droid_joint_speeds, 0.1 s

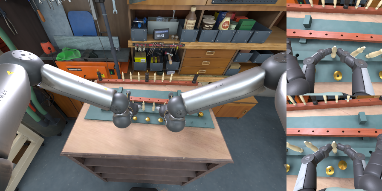R joints 96 22 -125 120 -60 -63 -89, 566 -96 85, 79 4 -62, 5 -100 0, 7, tips 0 -13 144, 23 98 133, 0 12 146, -23 98 133. L joints 94 24 -122 119 -56 -63 -97, 573 85 82, 79 -6 -62, -7 -100 0, 8, tips 0 13 144, 23 -98 132, 0 -12 145, -23 -98 133. Torso joints 881. Base. Head 3 48. Camera 135 4 647, 67 3 -74, 5 -100 0

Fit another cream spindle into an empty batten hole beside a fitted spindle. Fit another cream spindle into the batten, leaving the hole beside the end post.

[0.14, 0.06, 0.16, 0.12, -0.30, 0.15, 0.17, 1.00, 0.000, 0.000, 0.000, 0.000, -0.025, 0.016, 0.000, 0.000, 0.000, 0.000, -0.020, 0.017, 0.11, 0.07, 0.21, 0.13, -0.40, 0.13, 0.23, 1.00, 0.000, 0.000, 0.000, 0.000, 0.020, 0.016, 0.000, 0.000, 0.000, 0.000, 0.025, 0.016, 0.000, 0.000, 0.000, 0.00, 0.00, 0.00]
